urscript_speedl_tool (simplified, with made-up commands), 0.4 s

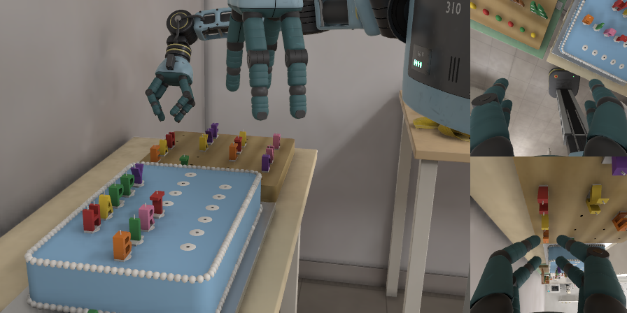R -151 330 1313, -12 80 -59, 98 0 -21, 22, tips 18 -19 131, 19 19 131, -19 19 131, -19 -19 131. L 30 129 610, 0 100 0, -20 0 98, 112, tips 19 66 131, 19 -66 131, -19 -66 131, -19 66 131. Base. Camera 1314, 0 31 95, 100 -1 0

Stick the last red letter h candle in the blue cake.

right: speedl(in_tool([0.048, -0.007, 0.009, 0.00, 0.00, 0.00]), a=5)
right: rq_move(204)
right: set_thumb([0.000, 0.000, 0.000])
right: set_index([0.000, 0.000, 0.000])
right: set_middle([0.000, 0.000, 0.000])
right: set_ring([0.000, 0.000, 0.000])
left: speedl(in_tool([0.000, 0.001, 0.000, 0.00, 0.00, 0.00]), a=5)
left: rq_move(0)
left: set_thumb([0.000, 0.000, 0.000])
left: set_index([0.000, 0.000, 0.000])
left: set_middle([0.000, 0.000, 0.000])
left: set_ring([0.000, 0.000, 0.000])
set_base([0.000, 0.000, 0.000])
